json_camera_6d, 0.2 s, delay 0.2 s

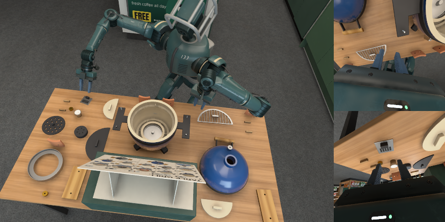R -504 -132 1293, -21 91 36, 96 27 -12, 44. L 167 -30 1089, -6 55 83, -85 -46 25, 30. Base. Camera 1879, 5 -55 -83
{"right": {"position": [-0.504, -0.132, 1.293], "rotation": [0.206, -0.317, 0.926, 0.956, 0.267, -0.122], "gripper": 0.044}, "left": {"position": [0.167, -0.030, 1.089], "rotation": [-0.519, 0.692, -0.501, -0.853, -0.461, 0.245], "gripper": 0.030}, "base": [0.000, 0.000, 0.000]}

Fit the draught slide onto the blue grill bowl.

{"right": {"position": [-0.508, -0.128, 1.295], "rotation": [0.247, -0.288, 0.925, 0.938, 0.310, -0.154], "gripper": 0.044}, "left": {"position": [0.167, -0.030, 1.089], "rotation": [-0.519, 0.692, -0.501, -0.853, -0.461, 0.245], "gripper": 0.030}, "base": [0.000, 0.000, 0.000]}
